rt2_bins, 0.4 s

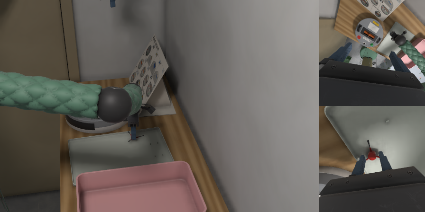R 774 -171 809, 0 0 -100, -43 -90 0, 40. L 796 85 1347, 0 0 -100, 0 -100 0, 110. Camera 51 -1668 1921, 43 75 -50, 87 -50 0

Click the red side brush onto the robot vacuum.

0 128 128 127 128 128 128 255 128 128 128 128 128 128 0
